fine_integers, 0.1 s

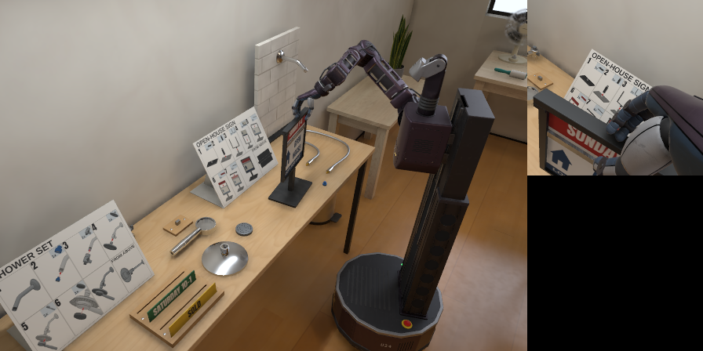R 502 14 383, 8 34 -94, 98 -18 2, 26, tips 13 20 104, 17 58 105, 3 59 105, -11 59 102, -23 61 92. Base. Camera 351 1523 1161, 16 -80 -58, -98 -21 3
50205,1392,38296,-22170,-18630,-4152,2646,1267,1963,10444,1750,5836,10521,301,5903,10535,-1077,5851,10162,-2336,6074,9187,0,0,0

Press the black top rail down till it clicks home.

50239,1366,37769,-22172,-18623,-4154,2658,1248,1907,10408,1743,5765,10518,304,5925,10531,-1074,5858,10159,-2349,6060,9184,0,6,0
